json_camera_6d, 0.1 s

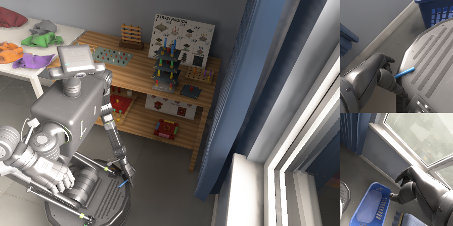R -338 222 775, -8 71 70, 98 17 -6, 23, tips 15 20 125, 15 73 125, 7 44 74, -10 40 66, -22 39 59. L -288 448 1646, -21 77 60, -77 -51 39, 72, tips 15 12 123, 15 -106 124, 6 -44 74, -10 -40 66, -21 -39 59. Base. Camera 1757, 8 -71 -70
{"right": {"position": [-0.338, 0.222, 0.775], "rotation": [0.164, -0.682, 0.712, 0.983, 0.171, -0.063], "gripper": 0.023, "thumb": [0.015, 0.020, 0.125], "index": [0.015, 0.073, 0.125], "middle": [0.007, 0.044, 0.074], "ring": [-0.010, 0.040, 0.066], "little": [-0.022, 0.039, 0.059]}, "left": {"position": [-0.288, 0.448, 1.646], "rotation": [-0.606, 0.381, -0.698, -0.767, -0.513, 0.386], "gripper": 0.072, "thumb": [0.015, 0.012, 0.123], "index": [0.015, -0.106, 0.124], "middle": [0.006, -0.044, 0.074], "ring": [-0.010, -0.040, 0.066], "little": [-0.021, -0.039, 0.059]}, "base": [0.000, 0.000, 0.000]}

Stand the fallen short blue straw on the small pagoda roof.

{"right": {"position": [-0.338, 0.222, 0.775], "rotation": [0.164, -0.682, 0.712, 0.983, 0.171, -0.063], "gripper": 0.023, "thumb": [0.015, 0.020, 0.125], "index": [0.015, 0.074, 0.125], "middle": [0.007, 0.044, 0.074], "ring": [-0.010, 0.040, 0.066], "little": [-0.021, 0.039, 0.059]}, "left": {"position": [-0.289, 0.448, 1.647], "rotation": [-0.613, 0.372, -0.697, -0.759, -0.521, 0.389], "gripper": 0.072, "thumb": [0.015, 0.012, 0.123], "index": [0.015, -0.105, 0.124], "middle": [0.006, -0.044, 0.074], "ring": [-0.010, -0.040, 0.066], "little": [-0.021, -0.039, 0.059]}, "base": [0.000, 0.000, 0.000]}
